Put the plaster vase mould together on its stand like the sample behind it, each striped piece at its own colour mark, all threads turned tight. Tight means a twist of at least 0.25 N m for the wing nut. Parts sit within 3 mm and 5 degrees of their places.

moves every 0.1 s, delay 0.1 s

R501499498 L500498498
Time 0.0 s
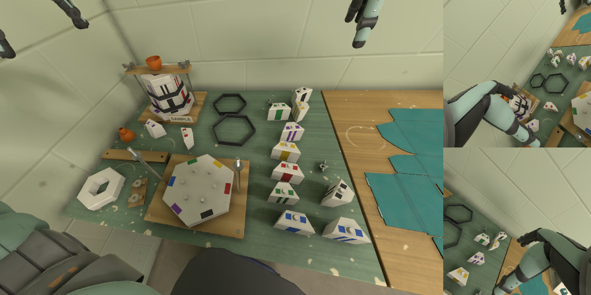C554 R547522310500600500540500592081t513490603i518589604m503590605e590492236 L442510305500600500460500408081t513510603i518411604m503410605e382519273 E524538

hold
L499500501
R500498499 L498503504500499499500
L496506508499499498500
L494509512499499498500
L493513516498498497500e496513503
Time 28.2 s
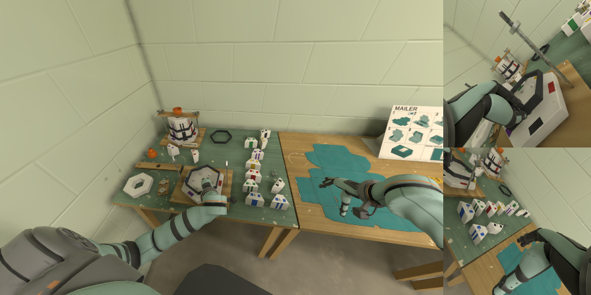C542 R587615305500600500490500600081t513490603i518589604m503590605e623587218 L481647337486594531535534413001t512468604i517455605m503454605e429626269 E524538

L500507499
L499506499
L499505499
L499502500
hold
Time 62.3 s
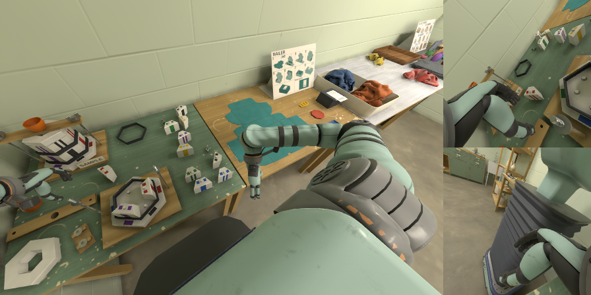C554 R541635298533594490470500405054t513506605i518573606m503573606e599575311 L384613289500600500521500402050t513492605i517429606m504429605e380585195 E467550

B501494578
B500494575
B500495572
B501495569
B501495565
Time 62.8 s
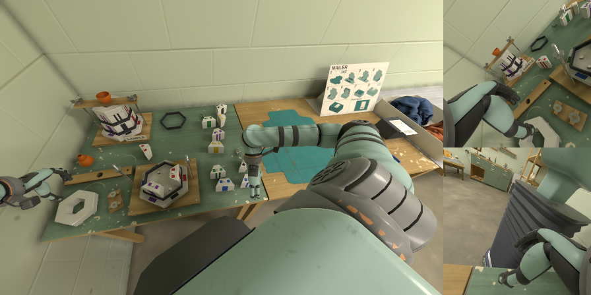C554 R541635298532594490470500405054t513506605i518573606m503573606e599574311 L384613289500600500521500402050t513492605i517429606m504429605e380585194 E467550

B500495561
B500495556
B500496551
B500497546
B500497540
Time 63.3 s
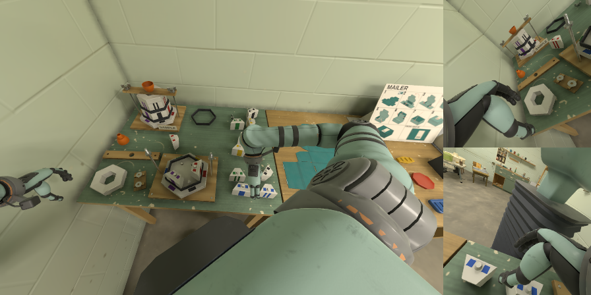C554 R541635298532594490470500405054t513506605i518573606m503573606e598574311 L384613289500600500521500402050t513492605i517429606m504429605e380585194 E467550

B500497533
B500498527
B500498521
B500499514
B500500507
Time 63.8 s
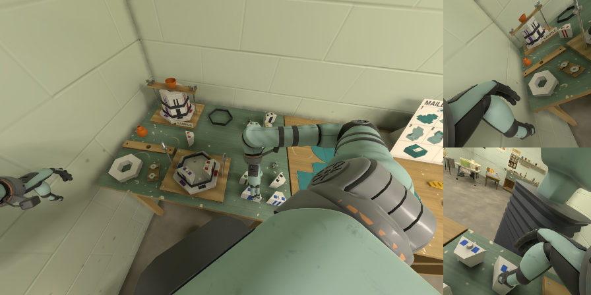C554 R541635298532594490470500405054t513506605i518573606m503573606e599575311 L384613289500600500521500402050t513492605i517429606m504429605e380585195 E467550

hold
hold
hold
R498506499
R496514500500499500500
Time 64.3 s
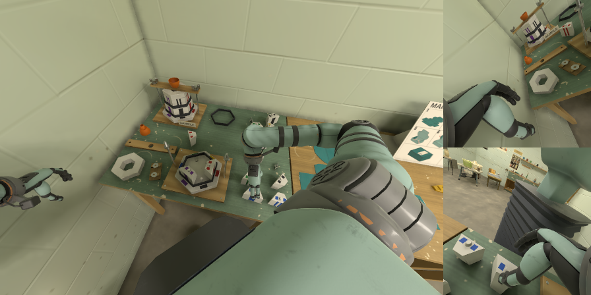C554 R541635298532594490470500405054t513506605i518573606m503573606e599574311 L384613289500600500521500402050t513492605i517429606m504429605e380585195 E467550

R496515500
R498511499500499500500
R500506498
hold
hold
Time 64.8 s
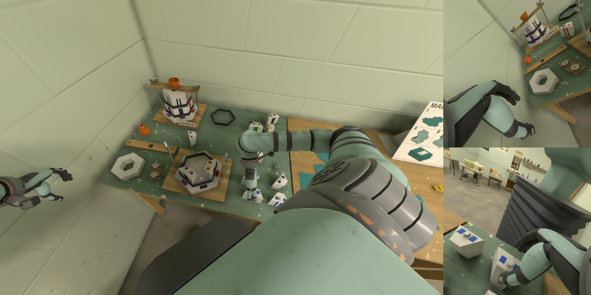C554 R539642298533594490471500404054t513506605i518573606m503573606e596580311 L384613289500600500521500402050t513492605i517429606m504429605e380585195 E467550

hold
hold
hold
R500499500
hold
R500498500
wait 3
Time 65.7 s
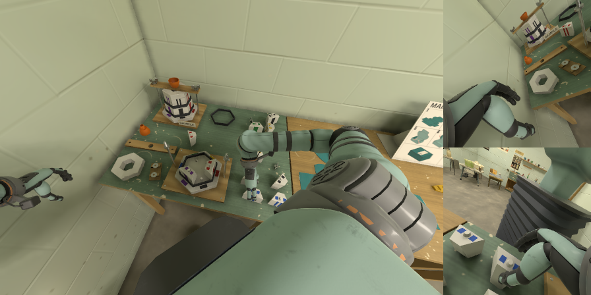C554 R539642299533594490471500404054t513506605i518573606m503573606e596580311 L384613289500600500521500402050t513492605i517429606m504429605e380585195 E467550

R500503499t500505500i500497500m500495500
R501507500
R501510500i500497500m500495500
R501511499t500504500i500496500m500495500
R501509499t499504500i500496500m500494500
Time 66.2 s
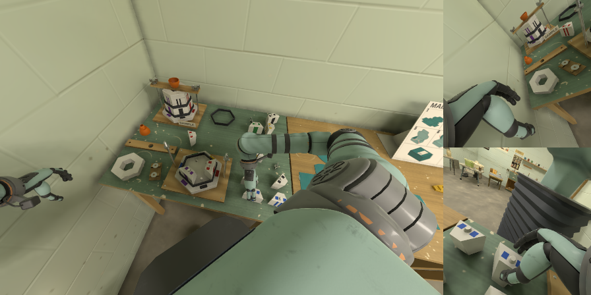C554 R539646299533594490471500404045t513510605i518570606m503567606e595582310 L384613289500600500521500402050t513492605i517429606m504429605e380585195 E467550

R500506499t499504500i500495500m500494500
R500503499t500504500i500495500m500494500
Rt500504500i500494500m500500499
Rt500501500i500494500
Rt500499500i500493500
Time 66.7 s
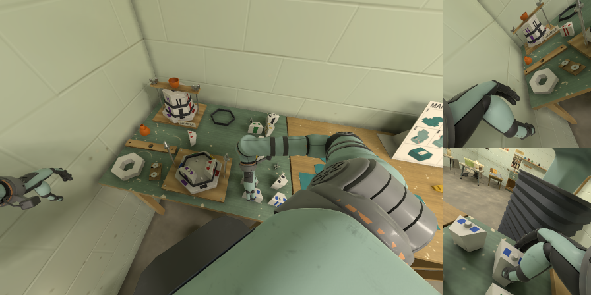C554 R539648299533594490471500404035t513515605i518562606m503562605e595584309 L384613289500600500521500402050t513492605i517429606m504429605e380585195 E467550

Rt500505499i500496499m500497500
Rt501516497i499491497m500494499
Rt502525493i499487495m500491498
R500496499500501500500t502525493i499485496
R500484499500502500500t502525493i500483496m500491498
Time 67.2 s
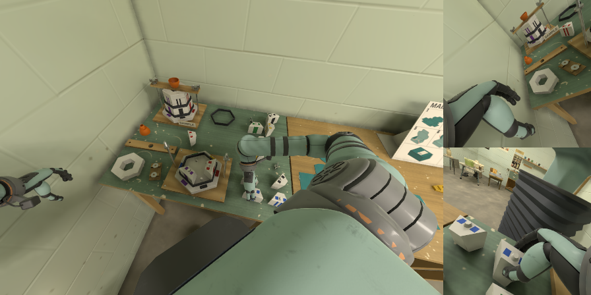C554 R539648299533594490471500404031t513517604i517560605m503561605e595584309 L384613289500600500521500402050t513492605i517429606m504429605e380585195 E467550

R500469500500505500500
R498452500500512500500i500483495
R492442500500519500500e515461504
R478444500500524500500e508471504
R463453501499527500500
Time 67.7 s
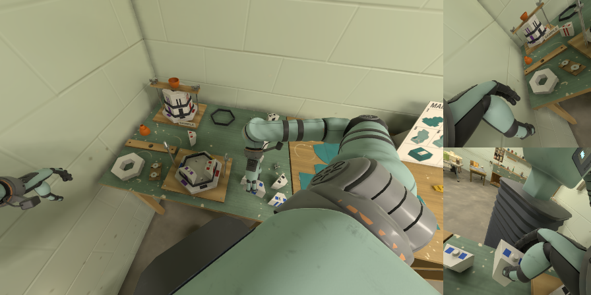C554 R536626299530594484450501413031t512516604i518559605m503560605e600570312 L384613289500600500521500402050t513492605i517429606m504429605e380585195 E467550

R449470502499530500500
R440485504499532500500
R437493509500532501500
R437497514500532501500
R440498522500532501500
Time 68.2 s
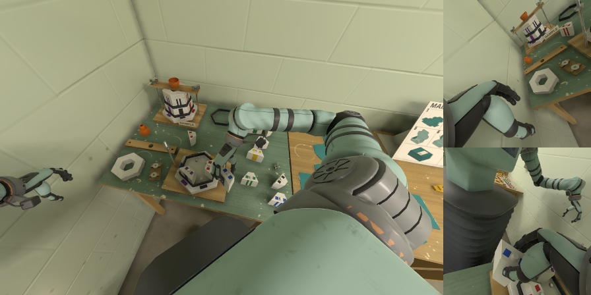C554 R506615302517594470411501454031t512516604i518559605m503560605e592572318 L384613289500600500521500402050t513492605i517429606m504429605e380585195 E467550

R444498530501532501500
R448499537501530502500
R452501540501527502500e468514508
R459504538501522501500e469514506
R467508532501517501500
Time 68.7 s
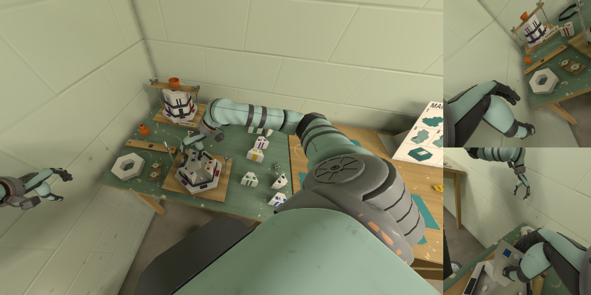C554 R476615321498594465400500507031t512516604i518559605m503560605e574580325 L384613289500600500521500402050t513492605i517429606m504429605e380585194 E467550

R479513519501511501500t504525492
R491515508501506500500
R497510502501503500500
R500504501
hold
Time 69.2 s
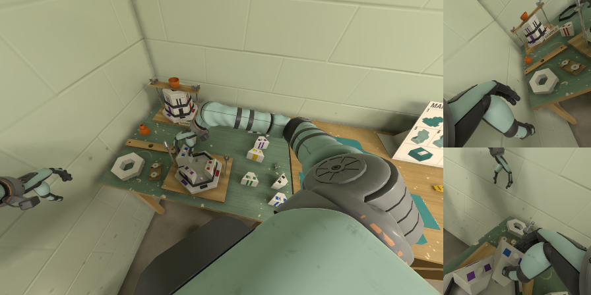C554 R468622329493594466402500521030t513516604i518559605m503560605e566585325 L384612289500600500521500402050t513492605i517429606m504429605e380585194 E467550

hold
hold
R499506500502500500500
R499514501503501500500
R500518501
R501518500
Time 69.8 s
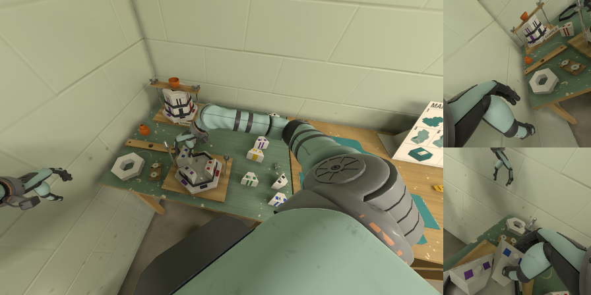C554 R468626330493595469402500522030t513516604i518559605m503560605e566587324 L384613289500600500521500402050t513492605i517429606m504429605e380585194 E467550

R501514498
R501510498
R501507498
R501507499
R501507499
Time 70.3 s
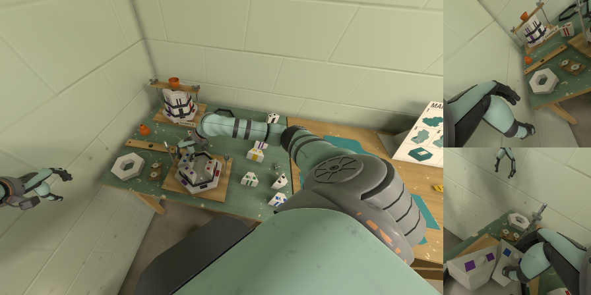C554 R468634329493595469403500522030t513516604i518559605m503560605e565591321 L384613289500600500521500402050t513492605i517429606m504429605e380585194 E467550

R500507499
R500506499
R501505499
R501502500
R501500500t502525493m501491496
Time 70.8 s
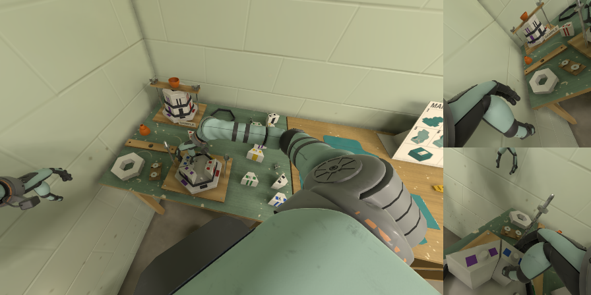C554 R468638329493595469403500522031t513516604i518559605m503560605e565593320 L384613289500600500521500402050t513492605i517429606m504429605e380585194 E467550

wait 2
Rt500513498i499492498m500496499
R501499499t500501500i500501500m499500500
Rt500499500m499501500
R501497500t500499500i500501500m500502500
R502485501500501500500t500499500i500502500m500502500
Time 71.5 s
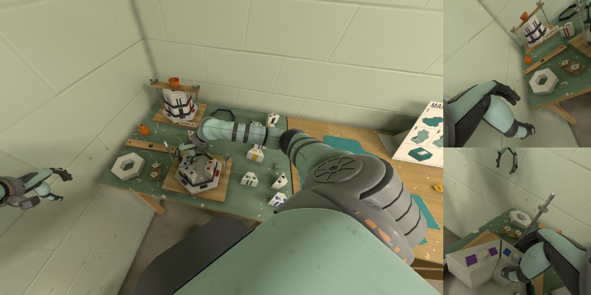C554 R468638329493595469403500522034t514514605i518561605m503561605e565593320 L384613289500600500521500402050t513492605i517429606m504429605e380585194 E467550

R506472503501504500500t500498500i500503500m500503500
R522469512502512500500t500493500i500508500m500508500
R539473523504522499500t500491500i500511500m500510500
R549482529505529498500t499493500e544484490
R553492531505533497500t499497500i499504500e542488484
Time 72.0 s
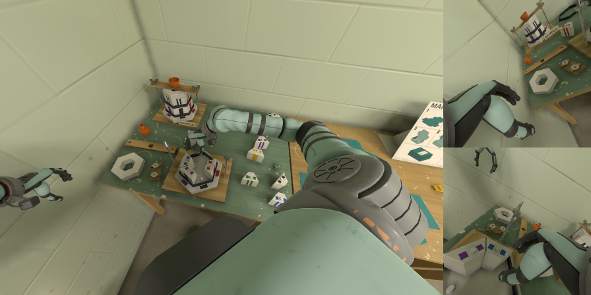C554 R477627335488596475409500541048t513508605i518569606m503569605e576585321 L384613289500600500521500402050t513492605i517429606m504429605e380585194 E467550

R553497528505534496500e537489483
R552499523504535495500e531491483
R553500517504535494500e526492483
R554499512503535493500
R556499506502536493500
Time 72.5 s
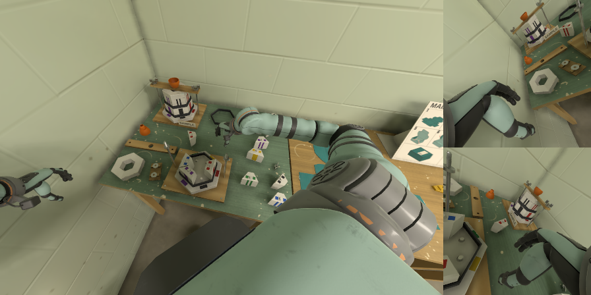C554 R509625351486599494458500591055t513505605i518573606m503573605e596579312 L384613289500600500521500402050t513492605i517429606m504429605e380585194 E467550

R558501502502536493500
R560502498501535492500
R560504495499533492500
R553511494499527494500
R541517495499520495500
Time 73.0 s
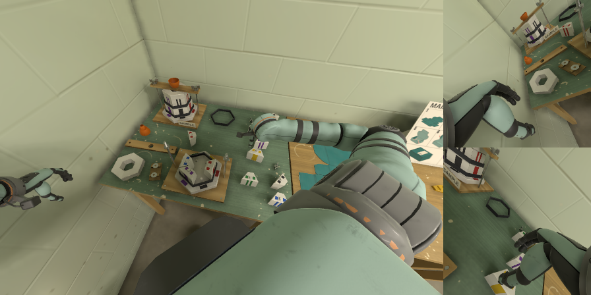C554 R541626351496600501521500598055t513505605i517573606m503573605e607572303 L384613289500600500521500402050t513492605i517429606m504429605e380585195 E467550

R525521497499512496500
R510520498499506498500
R502512498
hold
hold
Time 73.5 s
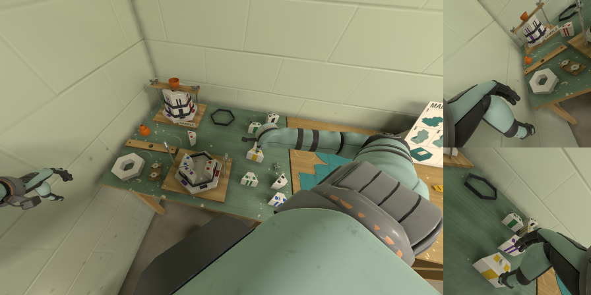C554 R550635350500600500536500593055t513505605i517573606m503573605e609574299 L384613289500600500521500402050t513492605i517429606m504429605e380585195 E467550

hold
hold
R501507500
R501514500
R500514499
R500512499
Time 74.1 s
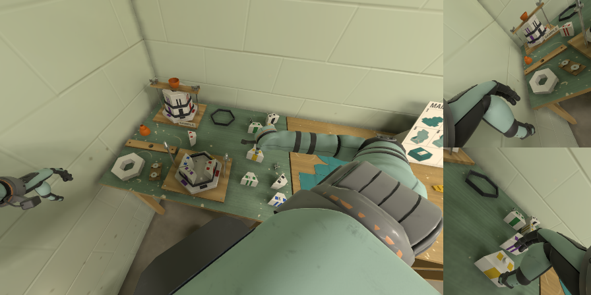C554 R550640350500600500536500593055t513505605i517573606m503573605e608577299 L384613289500600500521500402050t513492605i517429606m504429605e380585195 E467550

R501506499
hold
hold
R500505499t500503500i500498500m500497501
R500512499t500505500i500496500m500495501
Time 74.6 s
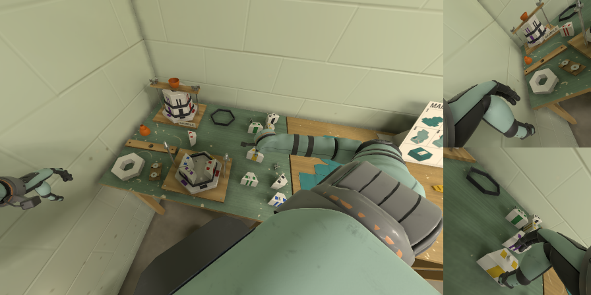C554 R550643350500600500536500593055t513505605i517573606m503573605e608579298 L384613289500600500521500402050t513492605i517429606m504429605e380585195 E467550

R500512499500501500500t500505500m500495500
R501509499t500504500i500496500m500495500
R500505499t500504500i500496500m500494500
Rt500504500i500495500m500495500
Rt500504500i500495500m500494500
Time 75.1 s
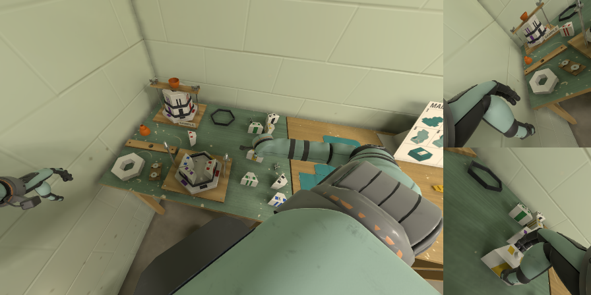C554 R550648350500600500537500593041t513512605i517567606m503564606e606583297 L384613289500600500521500402050t513492605i517429606m504429605e380585195 E467550

Rt500504500i500495500m500494500
Rt500504500i500494500m500500499
Rt500499500i500494500
Rt500501500i500499500m500498500
Rt500510498i500494498m500495499
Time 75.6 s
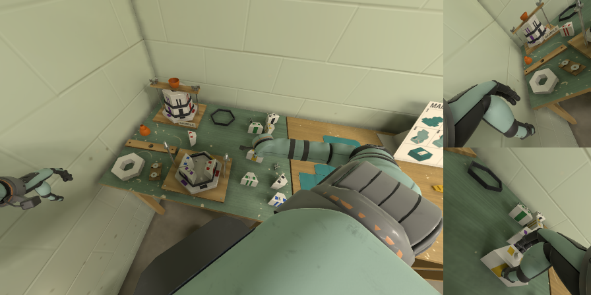C554 R550648350500600500537500593035t513514605i517560606m503562605e606583297 L384613289500600500521500402050t513492605i517429606m504429605e380585195 E467550

Rt501520496i500489497m500492499
R501496499500499500500t502526492i500484495m500491497
R501486499500496500500t502525493
R500474500500492500500t502525493i499484495m501490497e510474506
R497465499500481500500e513457508
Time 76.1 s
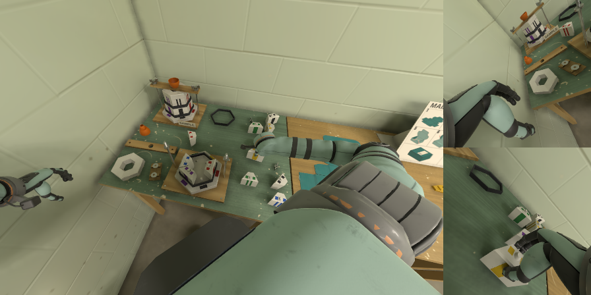C554 R550645350500600500533500595031t513516604i518559605m503560605e607581297 L384613289500600500521500402050t513492605i517429606m504429605e380585195 E467550

R492461497500470500500
R485464495500466500500
R480470494500464500500
R476476494500464500500
R474481493500464501500
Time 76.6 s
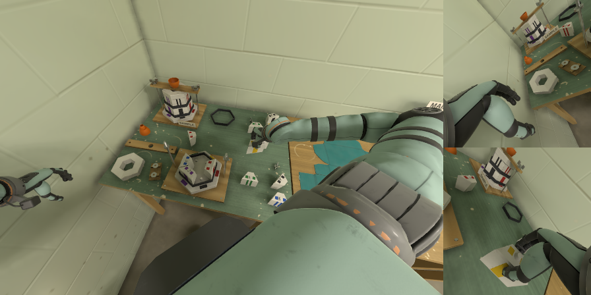C554 R542627348501600500475500597031t513516604i517559605m504560605e612555301 L384613289500600500521500402050t513492605i517429606m504429605e380585195 E467550

R473486493500464501500
R472489493500464501500
R473491493500464501500
R473493493500464500500
R472493493500464500500
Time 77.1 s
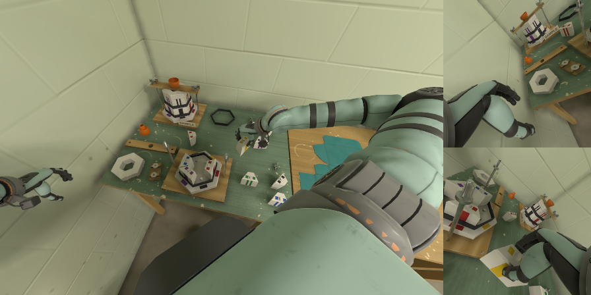C554 R528622344501600500419500559031t513516604i517559605m504560605e609547305 L384613289500600500521500402050t513492605i517429606m504429605e380585195 E467550

R471493493500464501500
R471493493500464501500
R471493492499464501500
R470493491499463501500
R468493491500464500500
